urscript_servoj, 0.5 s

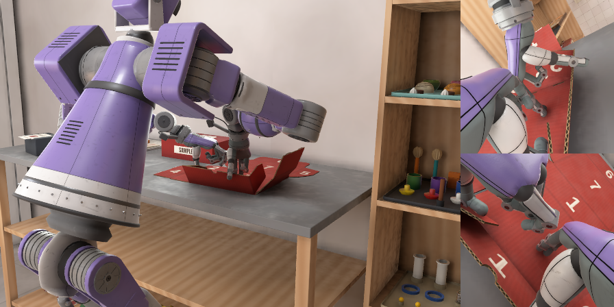R joints 89 31 -82 107 54 -81 55, 439 -33 38, -33 -13 -94, 87 34 -35, 96, tips 14 -19 120, 24 106 124, 8 107 125, -10 40 66. L joints 60 52 -58 116 66 -36 -12, 446 55 54, 15 -28 -95, -46 83 -32, 29, tips 16 -17 107, 16 -77 107, 6 -44 75, -10 -40 66. Torso joints 439. Base. Camera -741 -844 433, 80 56 -21, 58 -82 1
servoj([1.5582, 0.5400, -1.4373, 1.8749, 0.9430, -1.4195, 0.9522]) # right
rq_move(0) # right
set_thumb([0.014, -0.019, 0.120]) # right
set_index([0.024, 0.106, 0.124]) # right
set_middle([0.008, 0.107, 0.125]) # right
set_ring([-0.010, 0.040, 0.066]) # right
servoj([1.0556, 0.9053, -1.0103, 2.0226, 1.1547, -0.6239, -0.2037]) # left
rq_move(178) # left
set_thumb([0.016, -0.017, 0.107]) # left
set_index([0.016, -0.077, 0.107]) # left
set_middle([0.006, -0.044, 0.075]) # left
set_ring([-0.010, -0.040, 0.066]) # left
set_torso([0.439])
set_base([0.000, 0.000, 0.0000])

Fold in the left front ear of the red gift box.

servoj([1.5390, 0.5468, -1.4478, 1.8423, 0.9418, -1.3895, 0.9224]) # right
rq_move(5) # right
set_thumb([0.007, 0.016, 0.127]) # right
set_index([0.023, 0.106, 0.124]) # right
set_middle([0.005, 0.100, 0.127]) # right
set_ring([-0.010, 0.041, 0.066]) # right
servoj([1.1903, 0.9379, -1.0326, 1.9274, 1.4888, -0.7530, -0.5931]) # left
rq_move(207) # left
set_thumb([0.017, -0.023, 0.107]) # left
set_index([0.018, -0.068, 0.107]) # left
set_base([0.000, 0.000, -0.0001])
